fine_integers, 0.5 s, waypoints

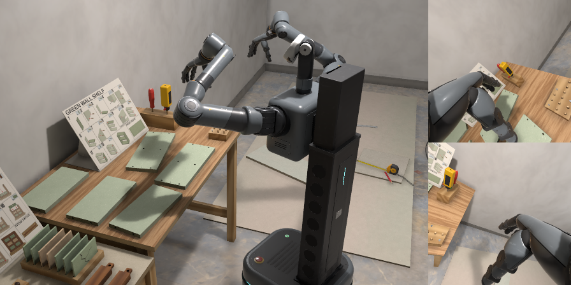R 490 -290 334, 0 0 -100, 100 0 0, 96, tips 17 -13 122, 29 106 123, 6 107 125, -18 107 121. L 486 147 334, 0 0 -100, -100 0 0, 96, tips 17 13 122, 29 -106 123, 6 -107 125, -18 -107 121. Base. Camera -867 1513 1092, 60 -64 -48, -74 -68 -1
49035,-29019,33408,-22211,-22214,-2,9600,1683,-1271,12193,2906,10598,12349,560,10701,12461,-1797,10681,12108,48569,14741,33402,-22212,22216,-2,9600,1693,1269,12195,2906,-10600,12348,560,-10692,12459,-1799,-10701,12100,0,0,0

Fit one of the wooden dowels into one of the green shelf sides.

49052,-29014,33399,-22212,-22214,2,7118,1682,-1267,12195,2906,10498,12349,560,4369,7528,-1330,3981,6715,48598,14749,33382,-22214,22218,-1,9600,1693,1269,12195,2906,-10600,12348,560,-10692,12459,-1799,-10701,12100,2,0,2
